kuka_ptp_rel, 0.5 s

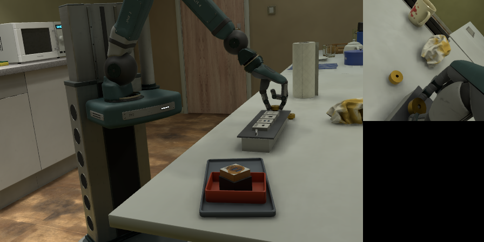R joints -39 18 122 3 0, 451 331 59, 0 0 -100, 78 62 0, 10, tips 14 29 124, 16 66 126, 7 43 70. Torso joints 470. Base. Camera 1216 -565 318, -80 55 -24, 58 81 -8

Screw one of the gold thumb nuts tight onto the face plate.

GRIP(17.6)
SET_thumb({thumb_x -8.6, thumb_y -17.0, thumb_z 4.0})
SET_index({index_x 3.3, index_y 16.7, index_z 3.8})
